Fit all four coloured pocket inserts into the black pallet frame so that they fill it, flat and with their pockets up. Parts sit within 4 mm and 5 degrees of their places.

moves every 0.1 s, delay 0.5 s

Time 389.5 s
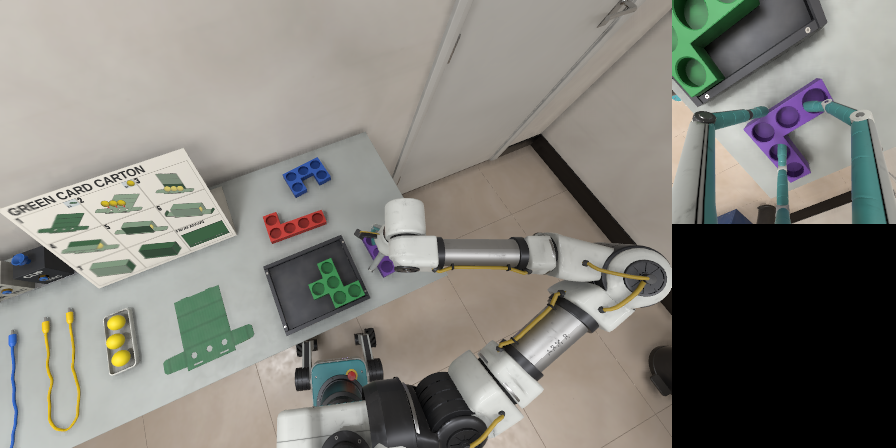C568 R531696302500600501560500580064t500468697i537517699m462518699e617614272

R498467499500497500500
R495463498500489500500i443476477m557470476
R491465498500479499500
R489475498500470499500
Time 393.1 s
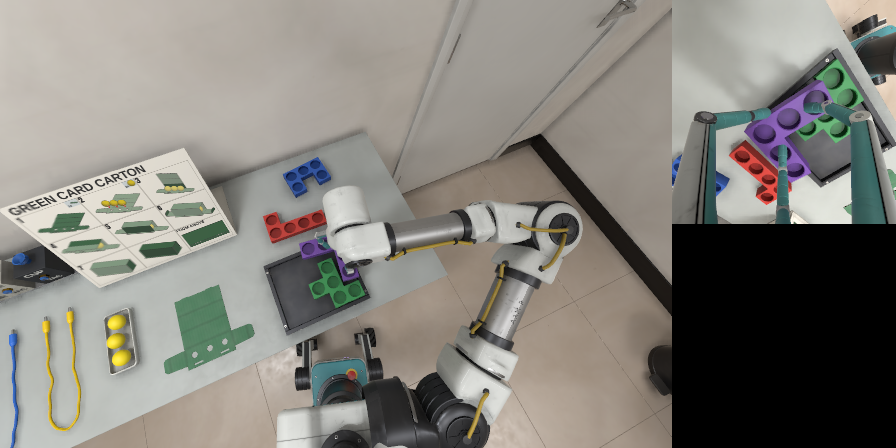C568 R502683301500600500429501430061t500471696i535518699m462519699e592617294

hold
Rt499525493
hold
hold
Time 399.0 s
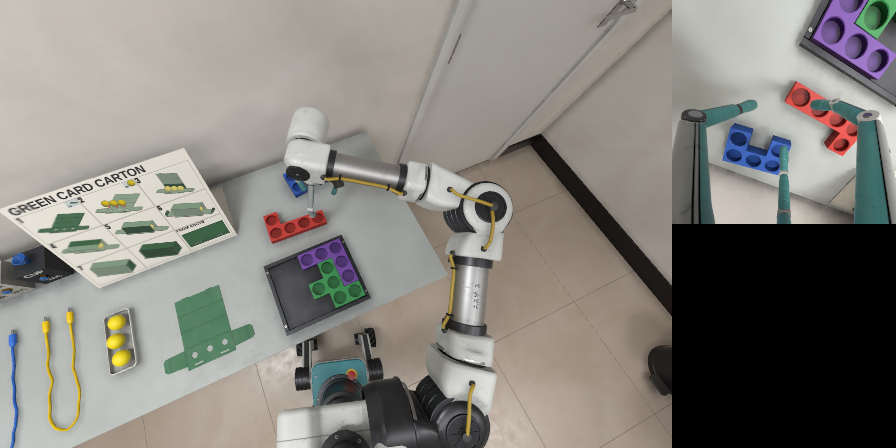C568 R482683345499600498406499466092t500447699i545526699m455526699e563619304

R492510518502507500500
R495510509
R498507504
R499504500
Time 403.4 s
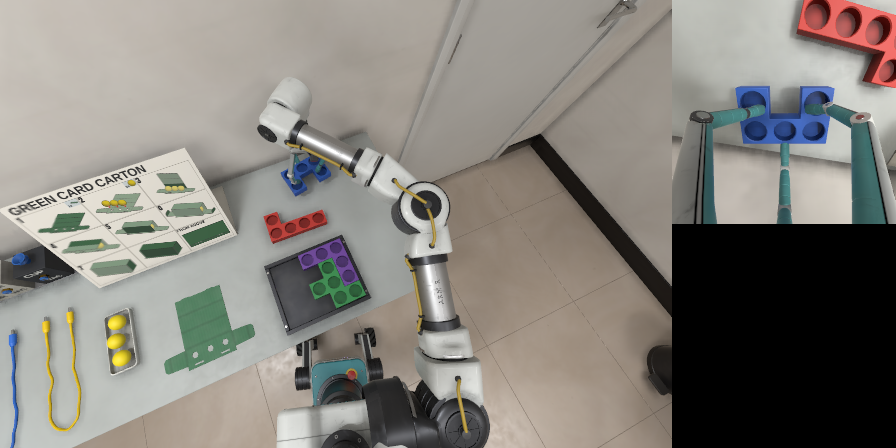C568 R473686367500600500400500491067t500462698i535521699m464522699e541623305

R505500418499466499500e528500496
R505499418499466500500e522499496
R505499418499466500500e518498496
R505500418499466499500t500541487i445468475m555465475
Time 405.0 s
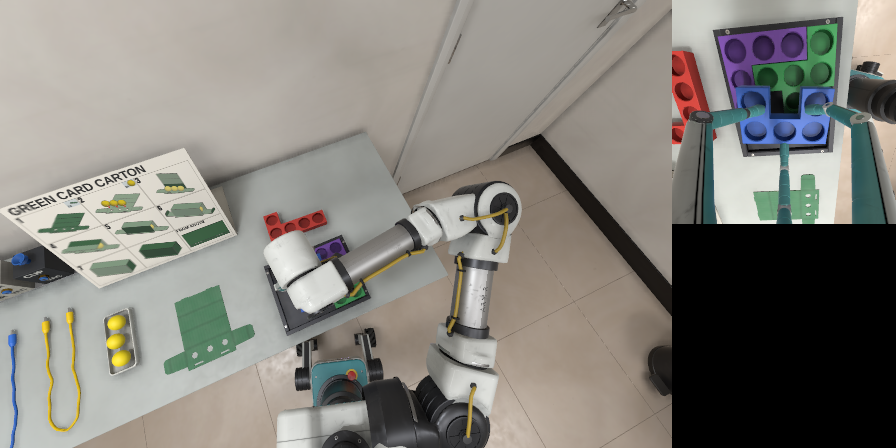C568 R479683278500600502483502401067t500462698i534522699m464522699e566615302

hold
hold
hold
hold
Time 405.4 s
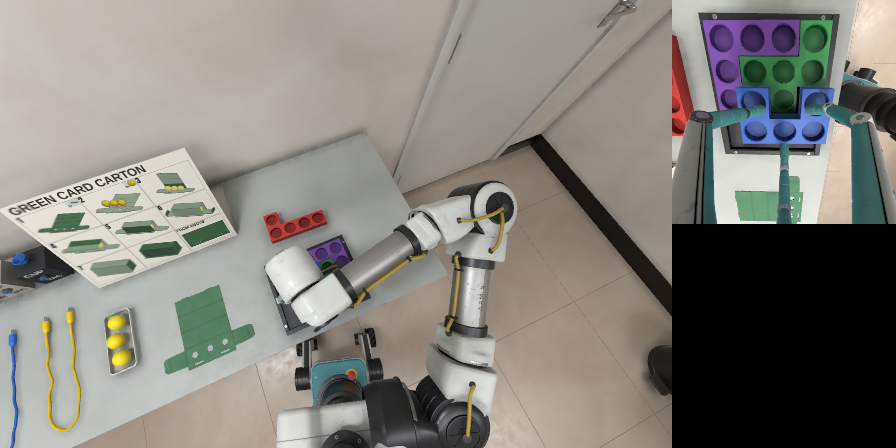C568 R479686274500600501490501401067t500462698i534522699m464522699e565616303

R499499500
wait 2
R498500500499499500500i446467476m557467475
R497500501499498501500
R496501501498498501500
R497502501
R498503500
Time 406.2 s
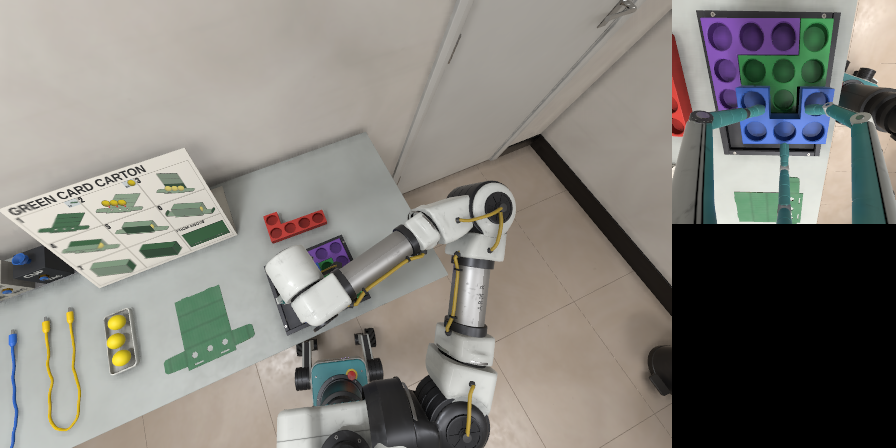C568 R479687274500600501490501401067t500462698i534522699m464522699e565616303

R499505499
R499506499
R499506499
R499507499
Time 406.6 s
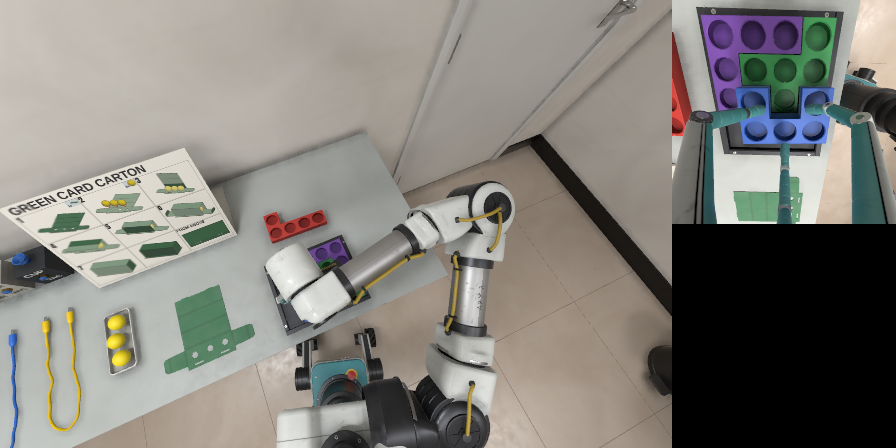C568 R479687274499600500491499400067t500462698i535521699m465522699e565617303

R500510499
R499499499
Rt500542487i446467477m555466476
hold
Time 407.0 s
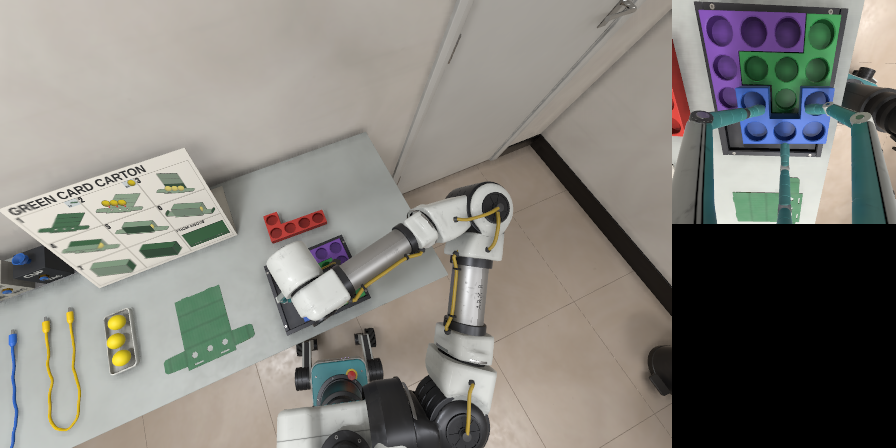C568 R478688275499600499492499400067t500462698i535521699m465522699e565619304

hold
hold
hold
R499499498
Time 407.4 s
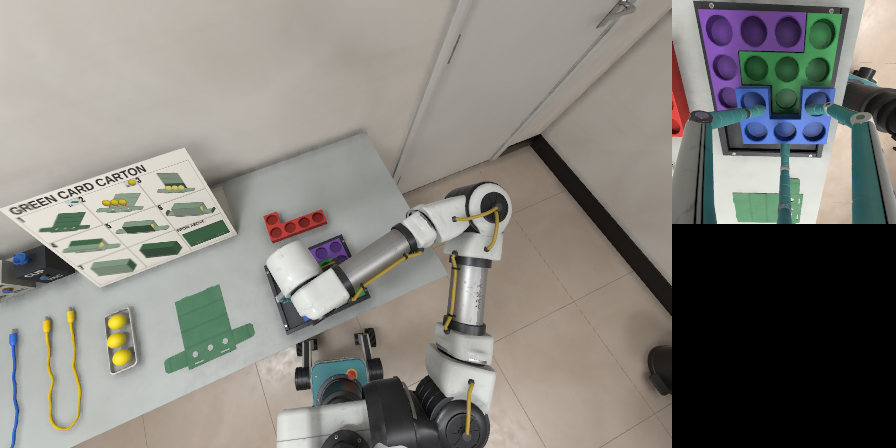C568 R478689275499600499492499400067t500462698i534522699m464522699e565619304

R499498498
R499497498501501501500
R500497497500502502500
R500498497500503502500
hold
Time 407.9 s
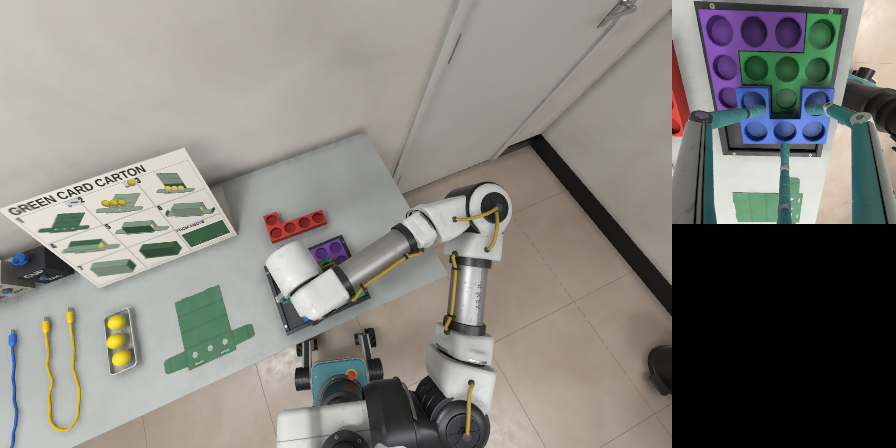C568 R478688275499600499492499400067t500462698i534522699m464522699e565619304

R500501499
R499503499
R499504499
R499506499
R499506499
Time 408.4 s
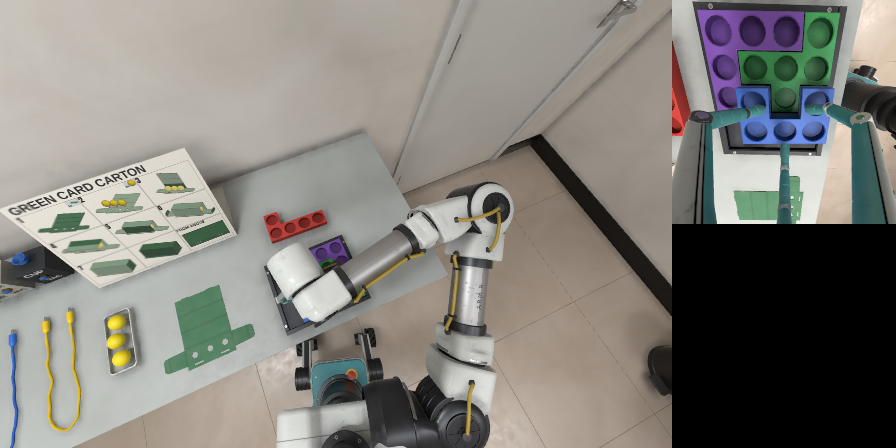C568 R478688274498600499490499401067t500462698i534522699m464522699e566619304

R499506499
R500506499
R500507499
R500507500
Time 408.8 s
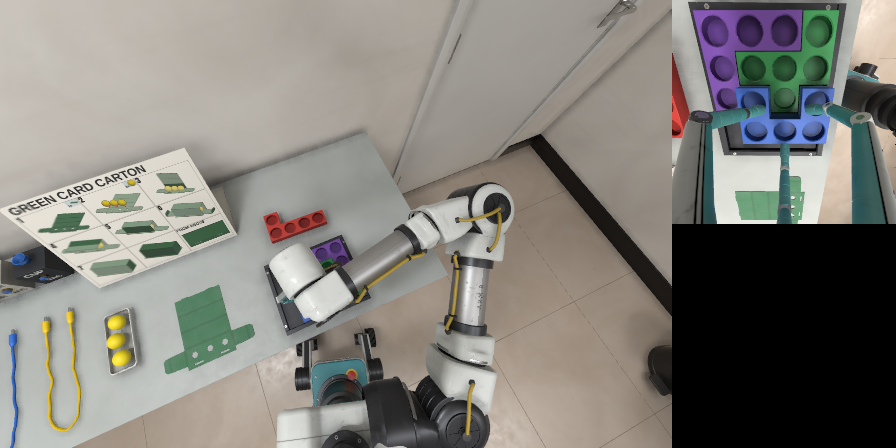C568 R478689274497600499489498401067t500462698i534522699m464522699e566620304

R499507500
R499507499
R499505499
R499503499
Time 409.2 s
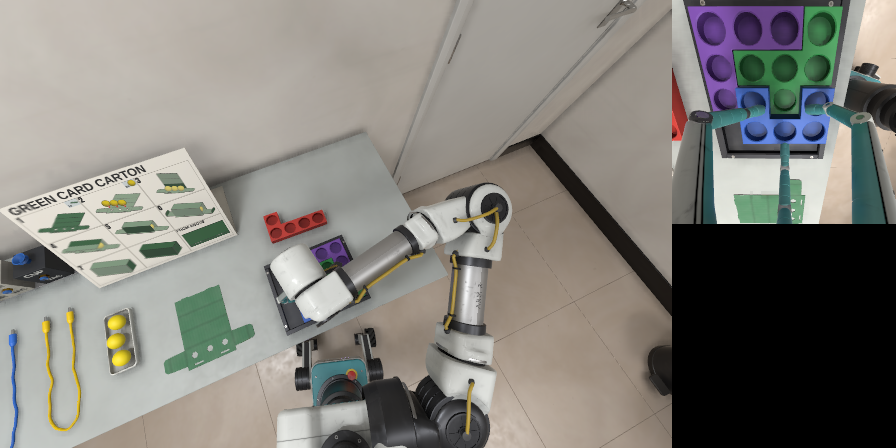C568 R478691274497600499489498401067t500462698i534522699m464522699e566621304

hold
hold
hold
Rt500532491i458474485m544475485
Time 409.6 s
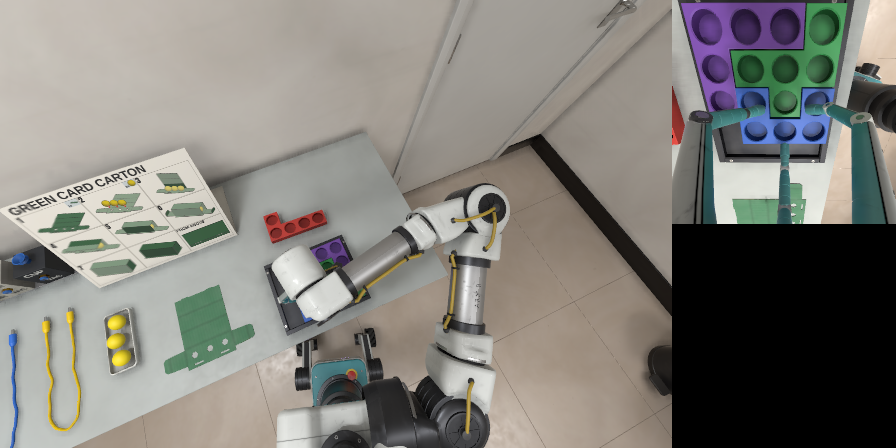C568 R478694274497600499489498401067t500462698i534522699m464522699e566622305

Rt500511498i485491497m515491497
Rt500499500i500500501m499500500
Rt500499500i501501500m499500500
Rt500499500i501501500m499500500
Rt500498500i501501500m499501500
Rt500494500i504502500m496502500
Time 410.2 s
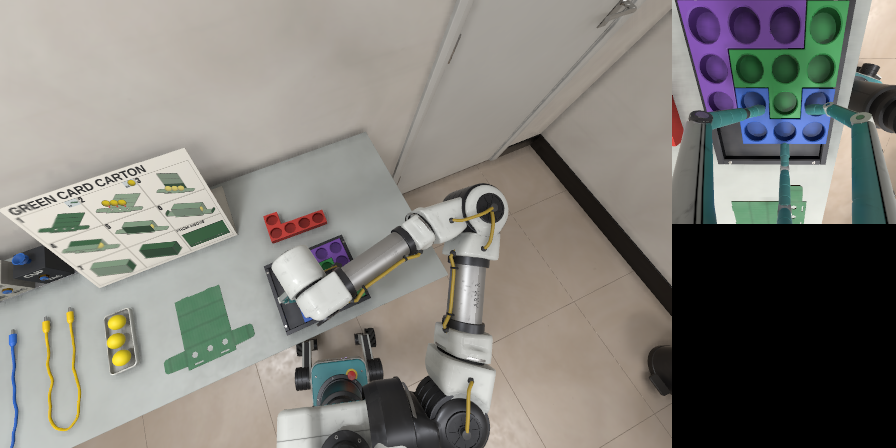C568 R478694274498600498489498401069t500461698i535522699m463523699e566623305

Rt500489501i508503500m493503500
Rt500492501m495502500
Ri503501500m498500500
R499498499t500500501
R500494499
R499489499t500497500i502501500m498501500
R498480502500503500500t500495500i505502500m496502500
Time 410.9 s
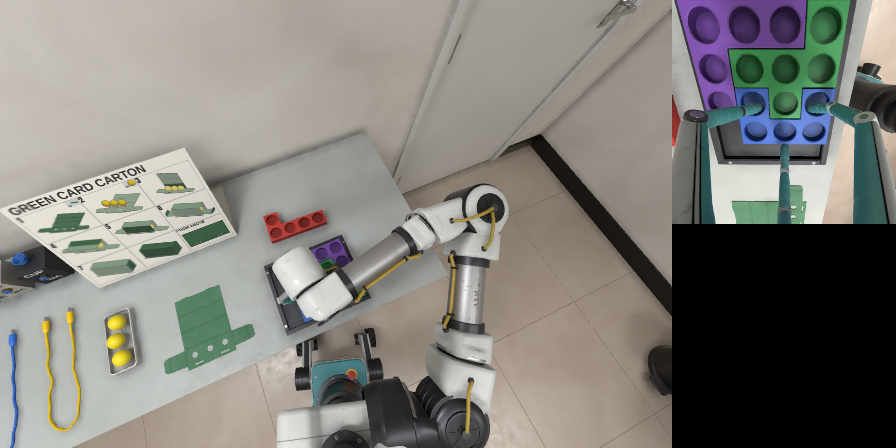C568 R478695274497600499489498401084t500452698i541525699m458526699e566623305

R495473508500506500500
R490471520500514500500e500482494
R485473533500521499500t500499500
R480480546501528499500
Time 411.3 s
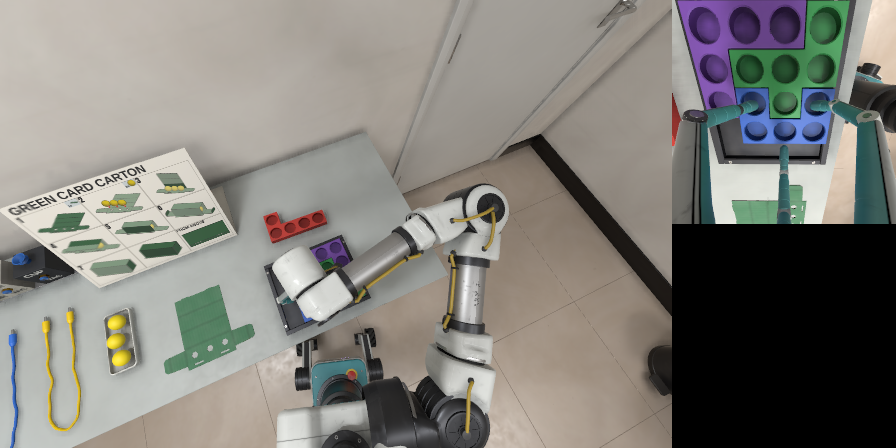C568 R478693274497600499489498401091t500448699i544526699m455526699e566623305

R477488553501533499500
R475494558501536499500
R474497559500537499500e481498502
R474498560501537499500e479498502
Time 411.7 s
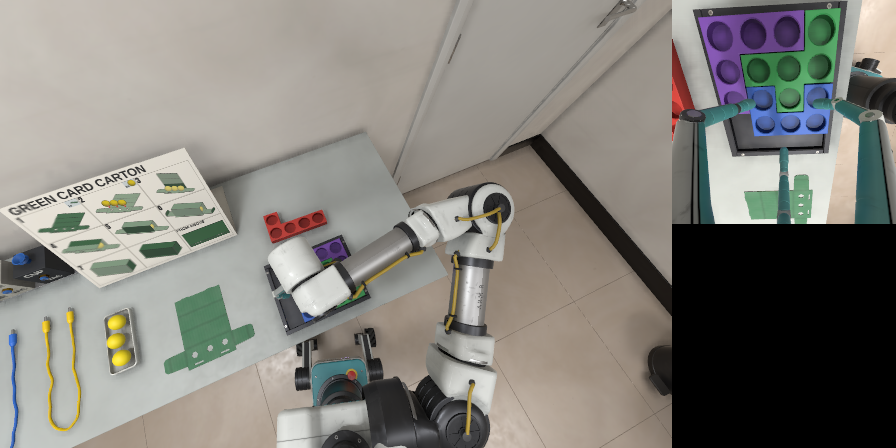C568 R477687278497600499481498402099t500444699i549528699m452528699e566619304

R474499559501537499500e475496501
R476500556501535500500
R478501551501532500500
R482505542501526500500
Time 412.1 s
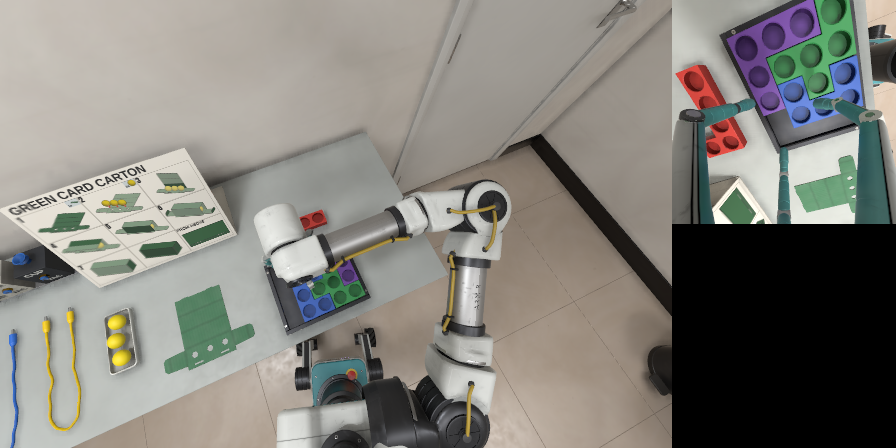C568 R469683296498600500446499416099t500444699i549528699m452528699e561616303

R486508533501520500500
R490510522501514500500
R494511513
R497509505
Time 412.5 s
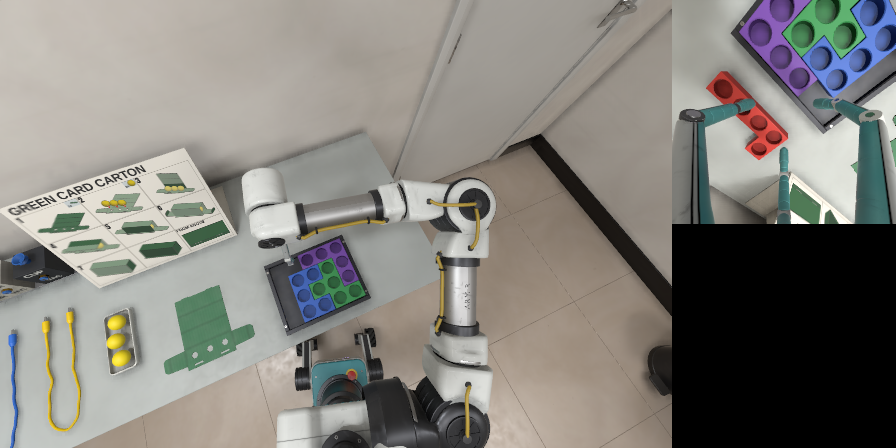C568 R463683311499600500421499438099t500444699i549528699m452528699e555615303

R498506501
hold
R499501499
hold
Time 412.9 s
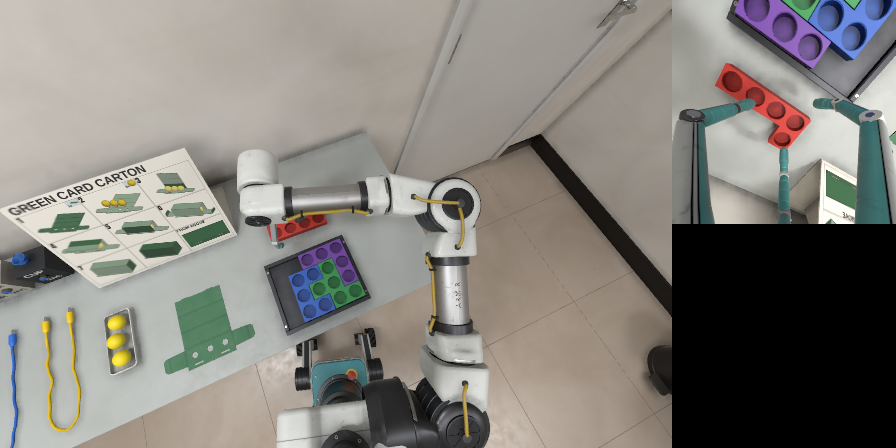C568 R459685322500600500410500456099t500444699i549528699m452528699e550616304

hold
hold
R500503499
R500507500
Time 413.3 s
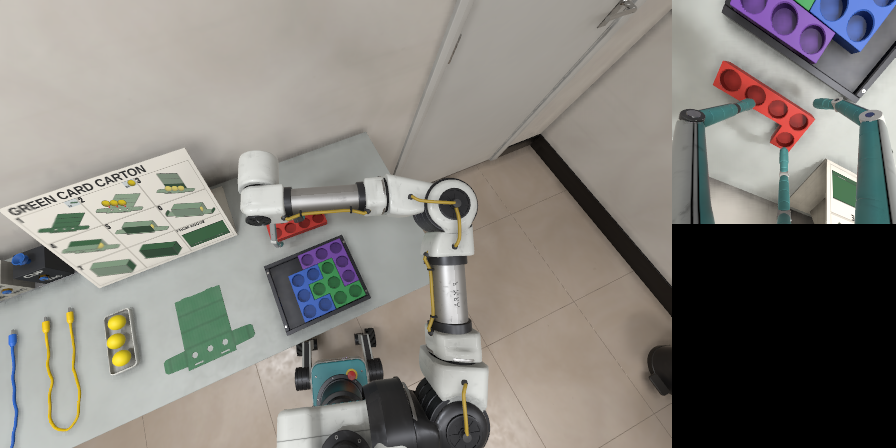C568 R459688323499600500409500458099t500444699i549528699m452528699e549618304

R500513500
R499516500e500507502
R499516499
R499515499
R499512499
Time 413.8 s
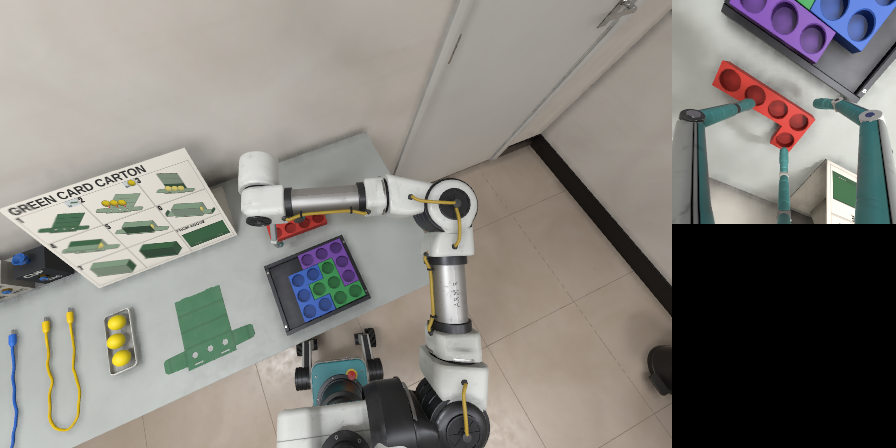C568 R459688323499600501409500458099t500444699i549528699m452528699e549618305

R499509499t500503500i497498500m503498500
R500505499t500508500i492496500m508496500
R500503499t500512500i489494500m511494500
Rt500512500i489494500m511494500
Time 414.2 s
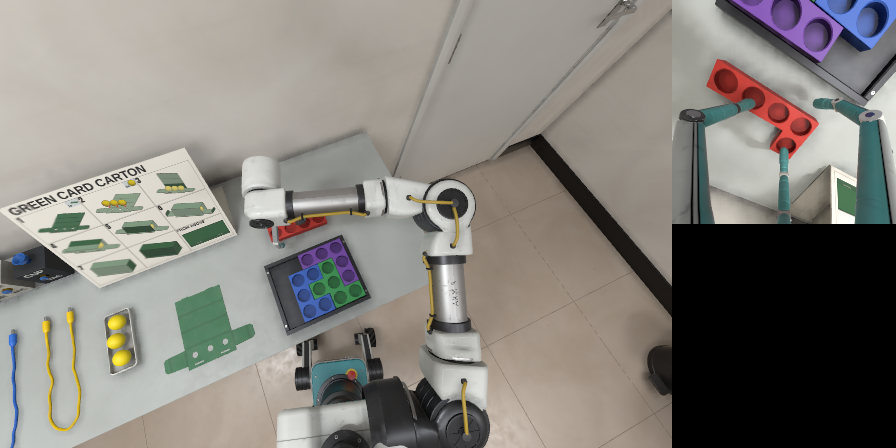C568 R459694323499600501409500458099t500444699i549528699m452528699e549620305

Rt500506500i490494500m510494500
Rt500507499i492495499m509494499
Rt500525495i473484493m530481492
Rt500542488i456475482m548469481
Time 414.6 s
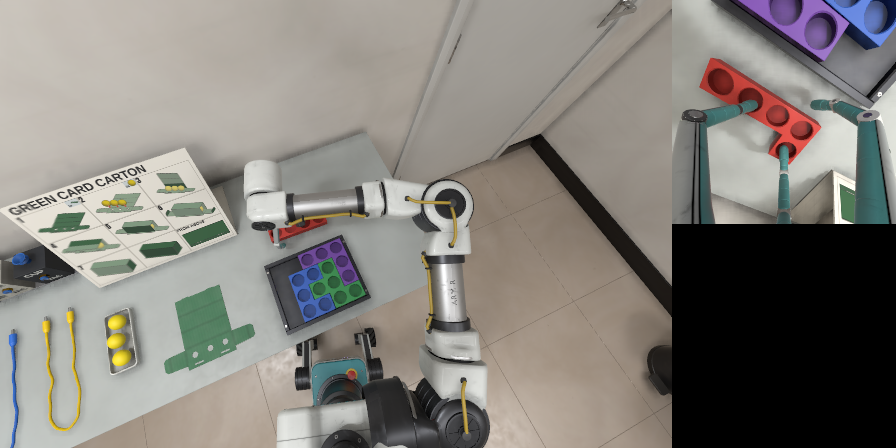C568 R459696323499600501409500458087t500450699i543525699m457525699e549621306

R499498499t500546485i453473478m554463475
R499494499t500544486i455475479m554462475
R499487498m554460475
R499476498500501500500t500542488i455476480m553459475
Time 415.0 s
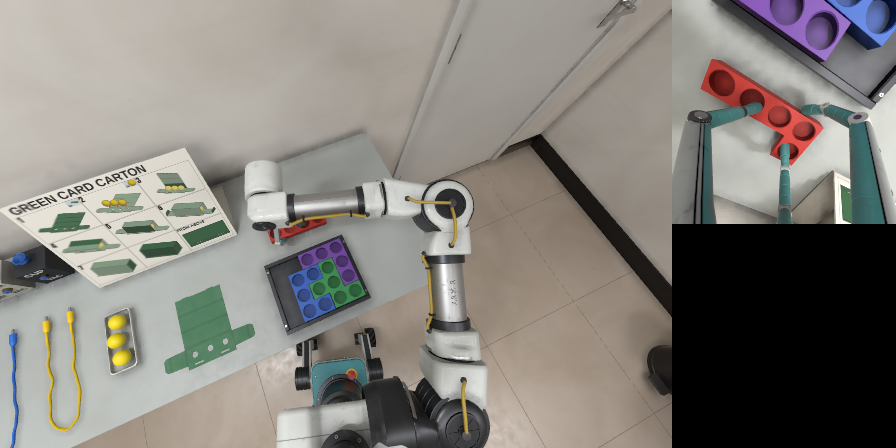C568 R459696323499600501409500458068t500456699i530517699m464523699e550621306

R499467496500503500500m553458475
R499463489500511500500
R499466480500520500500i454477480m551458475e500476492
R499475471500529499500e501475491
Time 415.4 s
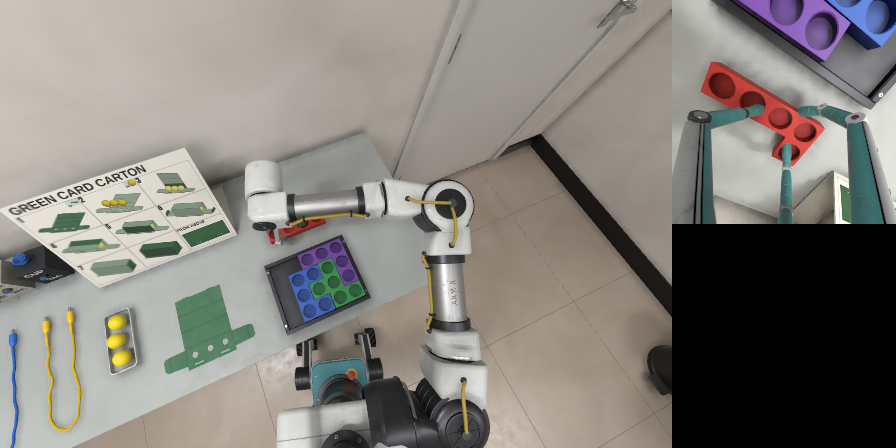C568 R459696323499600501409499458063t500461698i527515698m466525699e550621306

R499484464500536499500e501476491
R499492461499539500500e503480492
R498497460499541500500i456478480m551458475e501481492
R499499460499541500500e502480492
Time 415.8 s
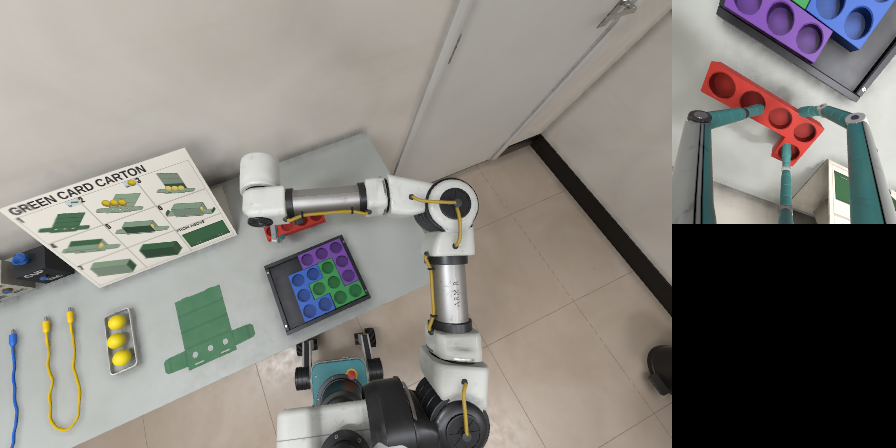C568 R459686321499600501406499466063t500460698i526515698m465525699e550616304

R499499460500542500500
R498499460500542500500
R498499460499542500500i459477482
R499499460499542500500
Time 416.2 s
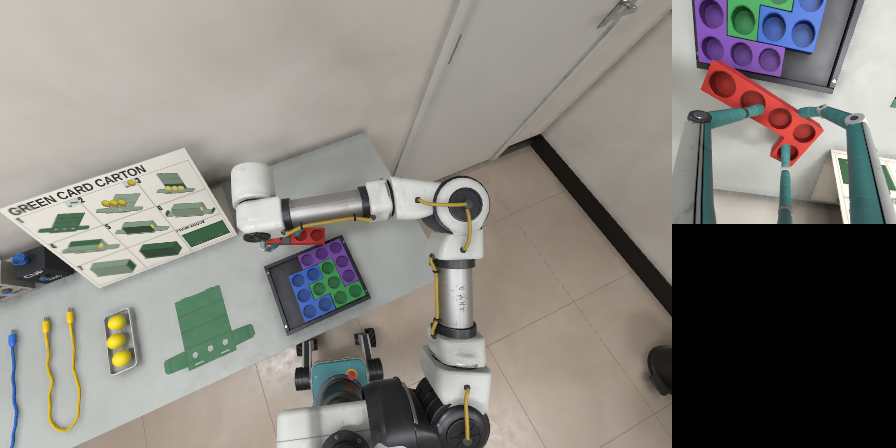C568 R459682312499600501400500498062t500460698i526516698m464524699e550610302

R499499460499541500500e497476486
R499499463500539500500
R499500466500535500500
R499502471500530500500i461478482
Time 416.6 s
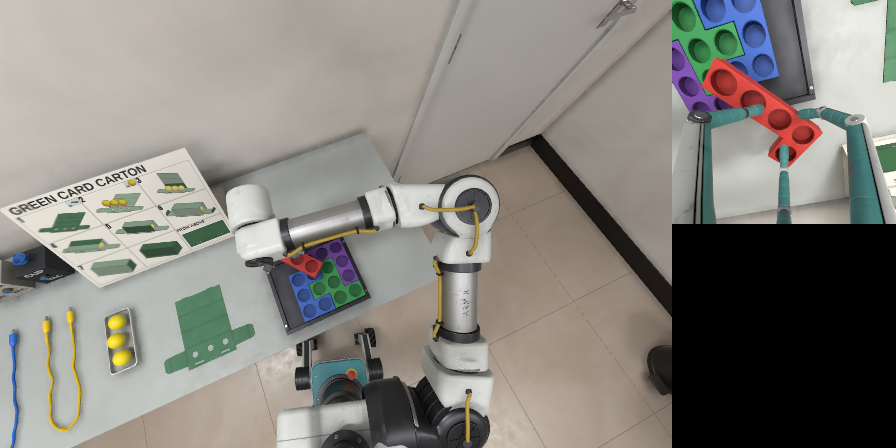C568 R458683300500600501409499541062t500460698i523517697m461522699e550604299

R499505477499524500500
R499507484499516500500
R499509490i462478483m554460475
R499508495500504500500
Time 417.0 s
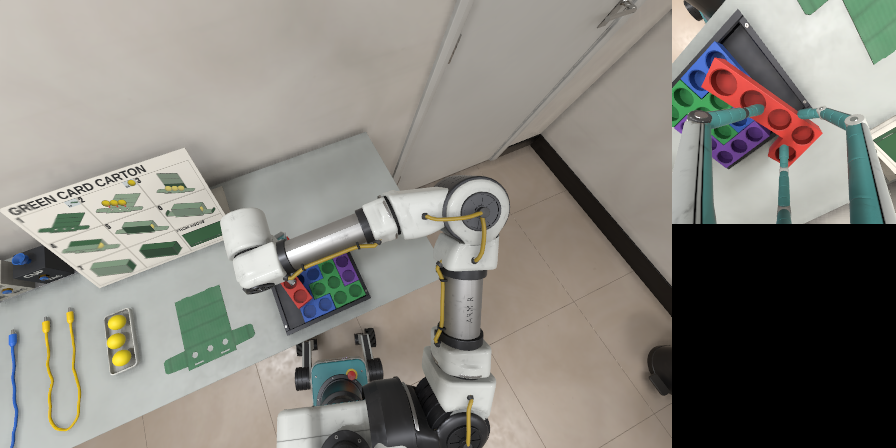C568 R458682289500600501433499575062t500460698i523516697m461522699e549596295

R499506498
Ri462479484
hold
hold
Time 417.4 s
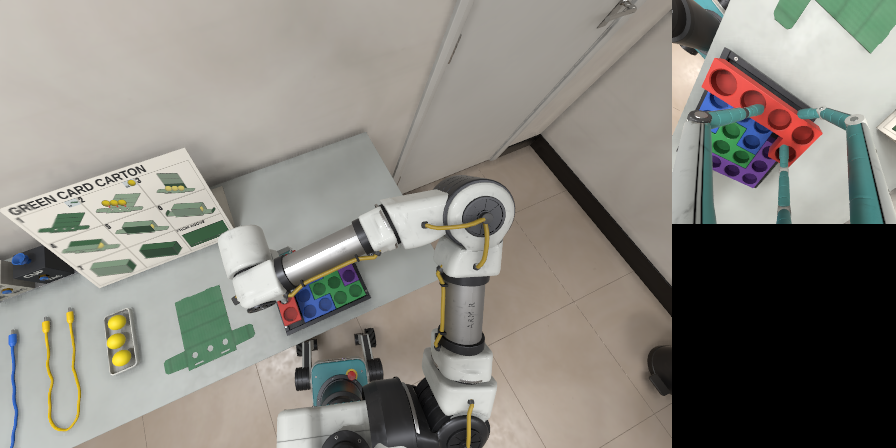C568 R458684282500600500454500589062t500460698i523516697m461523699e547591292

hold
R500500498t499542488i463480485
R500501496501498499500
R500502495502496498500
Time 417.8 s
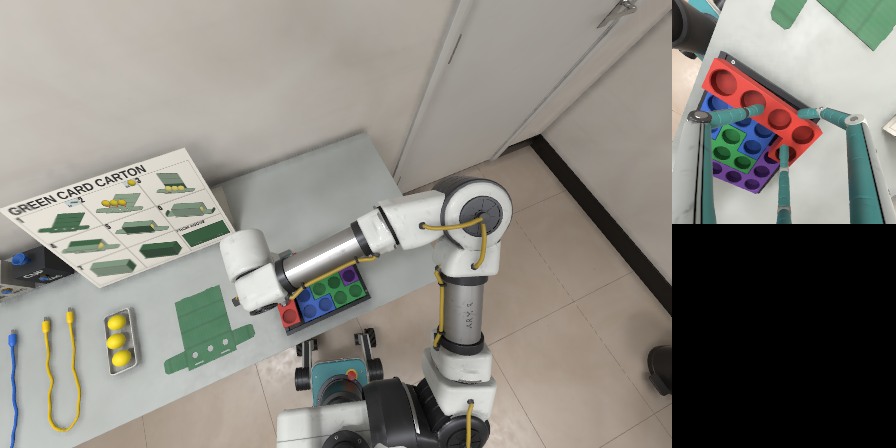C568 R458686282500600500456499590062t500460698i523516697m462523699e546592292

R499503494502495497500t499542487i464480485
R499503495
R499504497
R499505498t499542488i465480486m554460475
R499506499
R499506499
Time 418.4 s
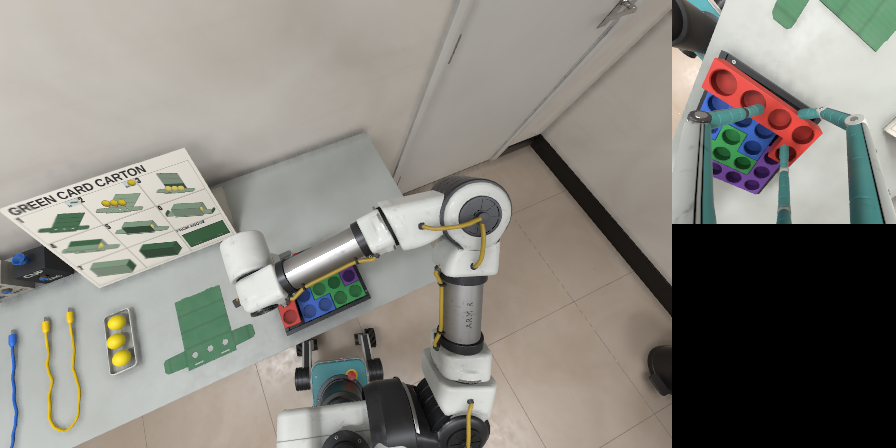C568 R458687281501600501454499589062t500460698i523516697m462523699e545592292

R500506499t499542488i466481487
R500507499
R501507499
R501507499t499543487i466481487m554459474e501501501
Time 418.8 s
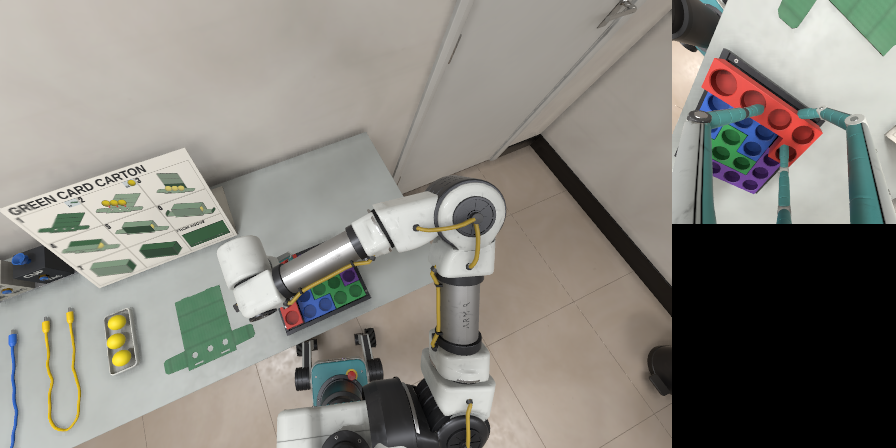C568 R458689280502600502451499587062t500460698i524516697m462523699e544592292

R501507499t499543487
R500506499t499542488i467481487
R499506499
R499505499
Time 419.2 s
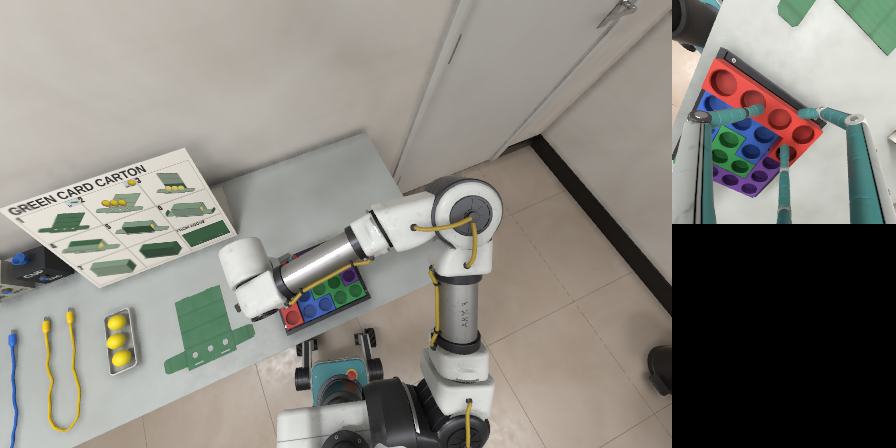C568 R458691280502600502451499587062t500460698i524516697m462523699e544593292

R499504499
hold
Rt499542488i467482488
hold
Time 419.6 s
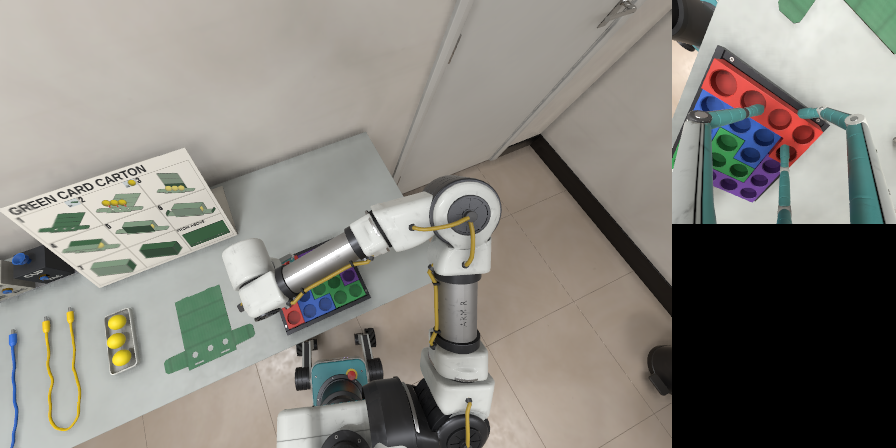C568 R459693280502600502451499587062t500460698i524516697m462523699e543593293

hold
Rt499522496i483491496m529478492
Rt500499500i500500501m500500501
R499499499i501500500m499500500
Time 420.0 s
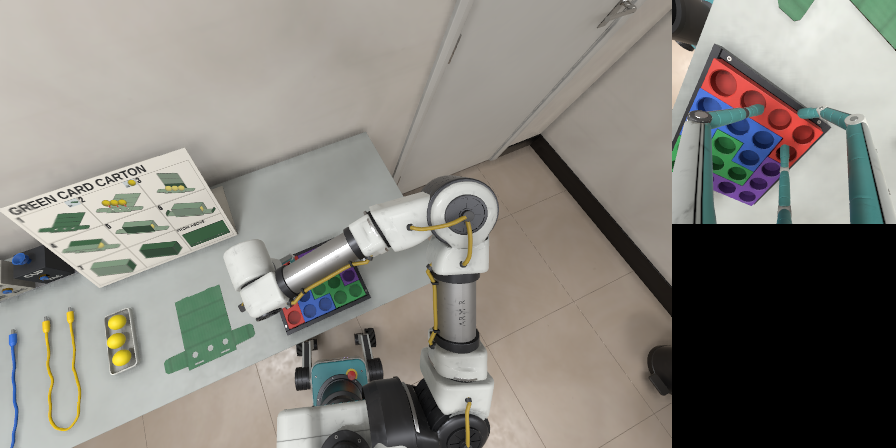C568 R459695281502600502451499587064t500460698i525517698m462524699e543594293

Rt500499500i501500500m499500500
Rt500499500i501501500m499500500
Rt500498500i502501500m499500500
Rt500491501i512506501m493503500
Rt500486501i519510501m488505500
Rt500491501i516508501m492504500
Ri509504500m498501500
Rm503498500
hold
R499497499
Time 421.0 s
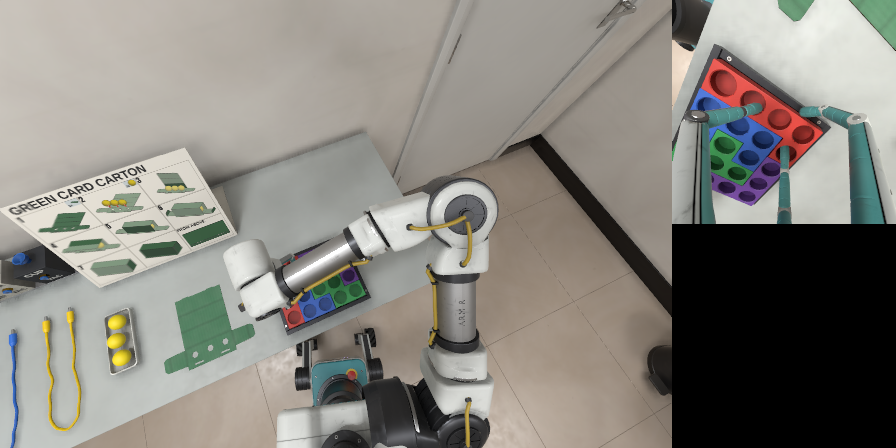C568 R459695281502600502451499587075t500454698i531519698m457526699e543594293

R500493499
R500486499t500495500i505503500m496502500
R500477498t500489500i510506500m491505500
R501466497t500485500i514508500m487508500
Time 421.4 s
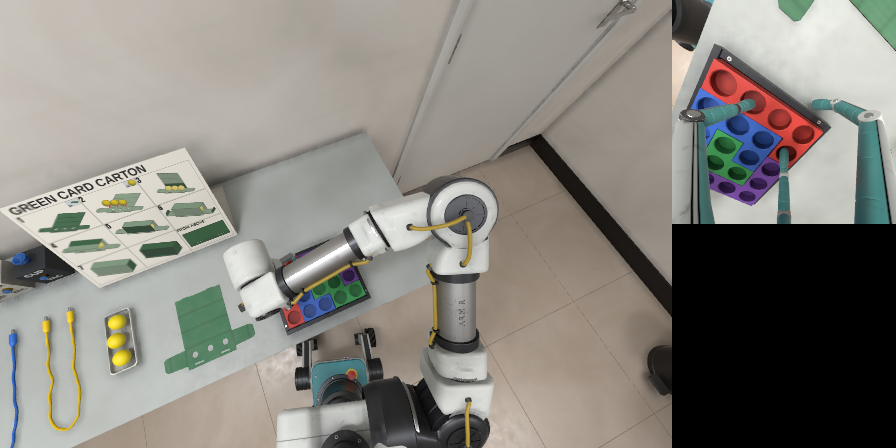C568 R459695281502600502451499587097t500445699i547527699m452528699e543594293

R502455494t500484500i515508500m486508500
R506448491e516480486
R509446486m495503500
R512450483
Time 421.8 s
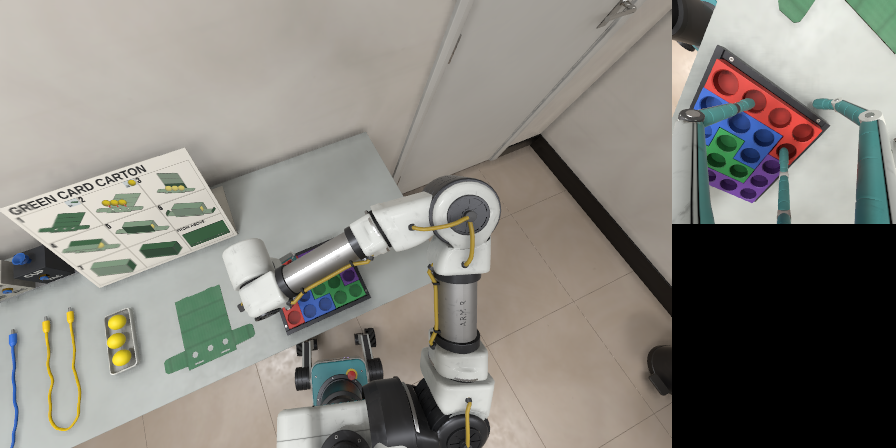C568 R459692281502600502451499587109t500439699i552530699m448530700e544593292

R513457483
R511467486
R508477489
R504486492
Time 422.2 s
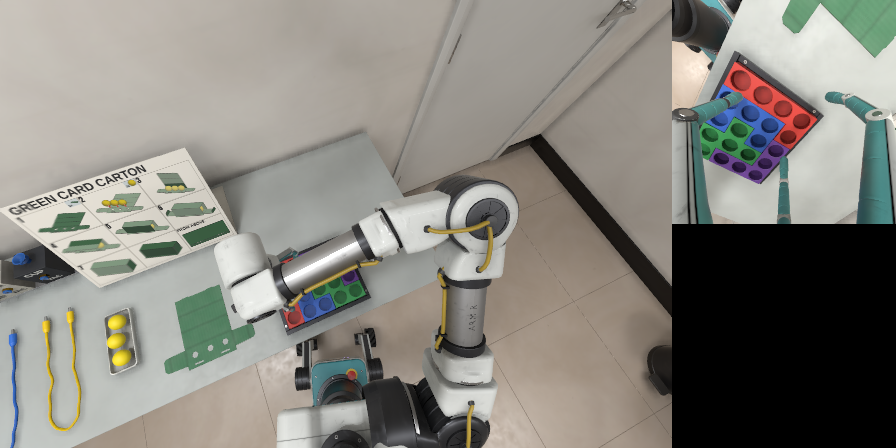C568 R460680279502600502452499587140t500423699i567538699m434538700e547589290

hold
hold
hold
hold
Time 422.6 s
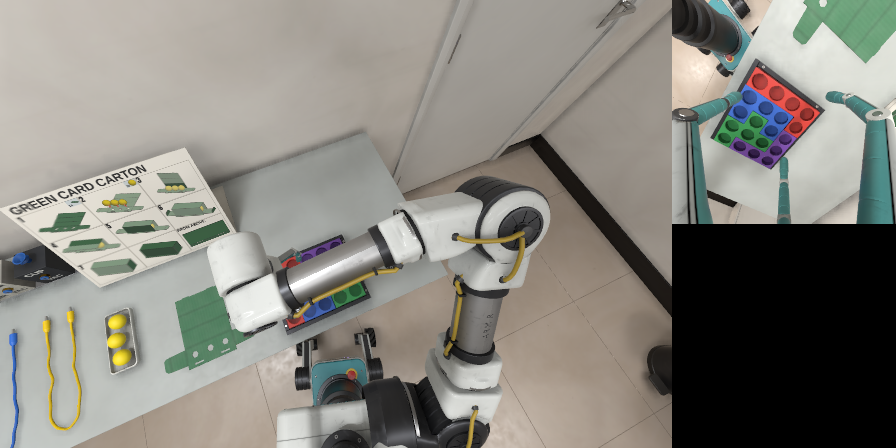C568 R464667275502600503451499587141t500423699i567538699m433539700e552584286

hold
hold
hold
hold
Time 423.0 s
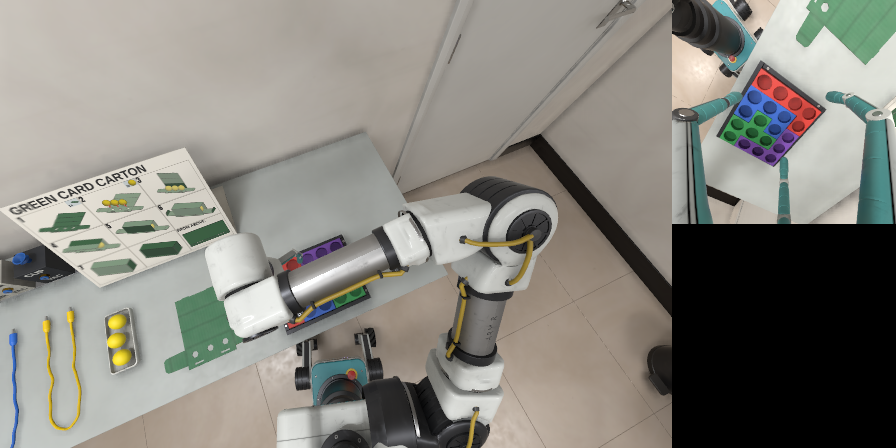C568 R465665274502600502451499587141t500423699i567538699m433539700e553582285

hold
hold
hold
hold
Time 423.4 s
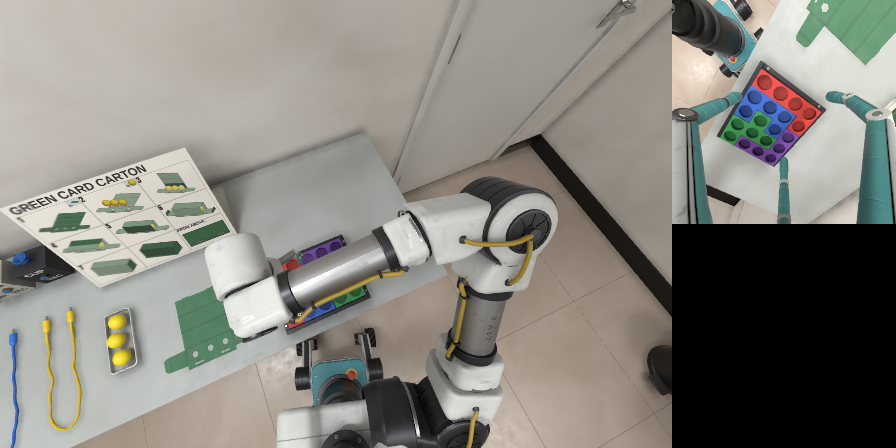C568 R465665274502600502451499587141t500423699i567538699m433539700e553582284

hold
hold
hold
hold
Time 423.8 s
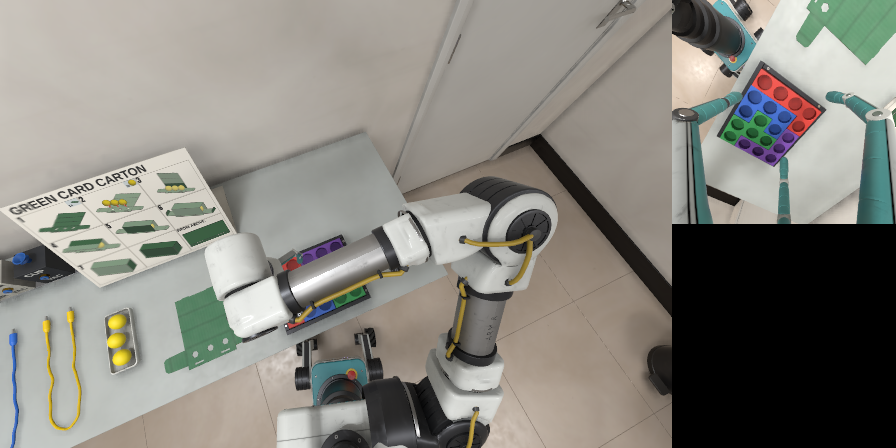C568 R465665274502600502451499587141t500423699i567538699m433539700e553582284

done
